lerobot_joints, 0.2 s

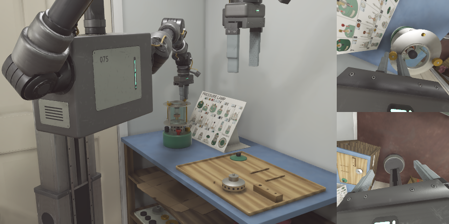R joints 140 -1 -130 69 -76 60 150, 555 -103 554, 0 0 -100, 0 -100 0, 110. L joints 44 115 -141 54 7 53 -116, -136 866 248, 0 1 -100, -22 -98 -1, 23. Torso joints 840. Base. Camera 832 -853 639, -51 83 -23, 85 52 -2
{"right_j1.pos": 140.2, "right_j2.pos": -1.0, "right_j3.pos": -129.8, "right_j4.pos": 69.4, "right_j5.pos": -75.6, "right_j6.pos": 60.3, "right_j7.pos": 149.6, "right_grip.pos": 100, "left_j1.pos": 43.9, "left_j2.pos": 115.2, "left_j3.pos": -140.9, "left_j4.pos": 53.8, "left_j5.pos": 7.3, "left_j6.pos": 53.5, "left_j7.pos": -116.1, "left_grip.pos": 21, "t1.pos": 840.0, "forward.pos": 0.0, "left.pos": 0.0, "turn_left.pos": 0.0}

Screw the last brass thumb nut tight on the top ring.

{"right_j1.pos": 140.2, "right_j2.pos": -1.1, "right_j3.pos": -129.9, "right_j4.pos": 69.3, "right_j5.pos": -75.6, "right_j6.pos": 60.3, "right_j7.pos": 149.6, "right_grip.pos": 100, "left_j1.pos": 44.1, "left_j2.pos": 114.9, "left_j3.pos": -141.2, "left_j4.pos": 53.6, "left_j5.pos": 7.3, "left_j6.pos": 53.5, "left_j7.pos": -116.3, "left_grip.pos": 34, "t1.pos": 839.9, "forward.pos": 0.0, "left.pos": 0.0, "turn_left.pos": 0.0}
